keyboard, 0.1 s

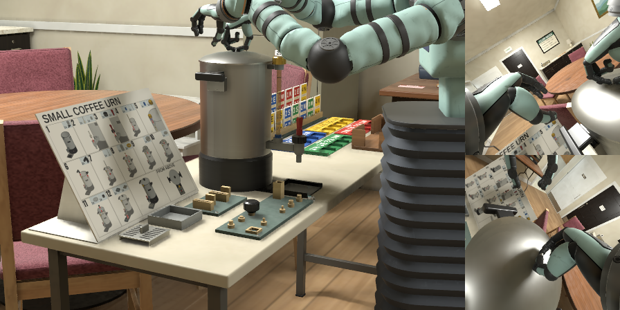R 8 196 1920, -5 100 4, -100 -5 2, 0, tips 15 31 91, 16 44 91, 5 38 52. L -63 145 1807, -22 84 50, 72 48 -50, 39, tips 12 -13 104, 20 -65 105, 5 -64 106. Base. Camera 548, 0 24 97, 100 0 0

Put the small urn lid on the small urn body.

R> thumb 0 -2 0 index 0 2 0 L> x1
